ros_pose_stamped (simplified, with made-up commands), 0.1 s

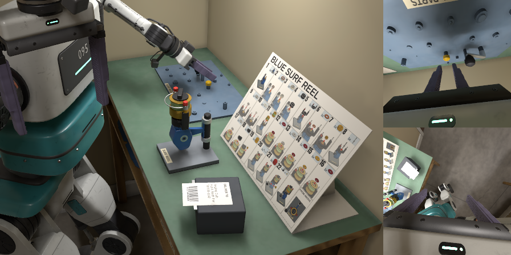R 243 -278 405, 0 0 -100, -63 -78 0, 128. L 351 550 68, 65 38 -66, -51 86 0, 34. Base. Camera 553 -786 757, -16 81 -56, 98 20 1
right_pose: {position: {x: 0.2428, y: -0.2784, z: 0.4052}, orientation: {x: -0.942, y: 0.335, z: 0.000, w: 0.001}}
right_gripper: {position: 0.1280}
left_pose: {position: {x: 0.3508, y: 0.5497, z: 0.0684}, orientation: {x: -0.240, y: 0.879, z: 0.108, w: 0.398}}
left_gripper: {position: 0.0337}
base: {forward: 0.0000, left: 0.0000, turn_left: 0.000}

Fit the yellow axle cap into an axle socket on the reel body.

right_pose: {position: {x: 0.2429, y: -0.2782, z: 0.4046}, orientation: {x: -0.942, y: 0.335, z: 0.000, w: 0.001}}
left_pose: {position: {x: 0.3503, y: 0.5505, z: 0.0663}, orientation: {x: -0.237, y: 0.880, z: 0.107, w: 0.398}}
